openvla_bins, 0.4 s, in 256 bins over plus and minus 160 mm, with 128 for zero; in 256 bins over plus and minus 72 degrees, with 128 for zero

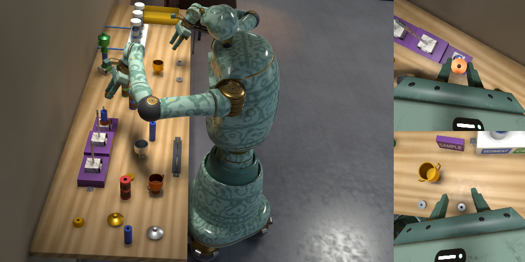R -125 -459 2344, -56 72 42, -26 -63 73, 54. L -360 -156 1808, -56 72 42, -26 -63 73, 35. Base. Camera 1259, 9 -77 -63

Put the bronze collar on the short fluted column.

128 128 128 128 128 128 126 131 148 152 128 128 128 58 128 128 128
